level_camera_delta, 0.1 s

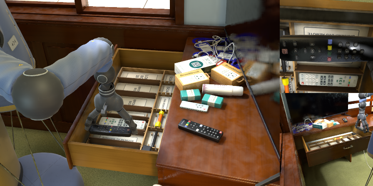R -173 989 1077, 0 100 0, -97 0 23, 152, tips 0 -90 177, 15 103 171, -15 88 179. Base. Camera 1823, -4 61 79, 100 7 0

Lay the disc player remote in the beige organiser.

R490548504501499500495t500512505i500477509m500500500 B500500500
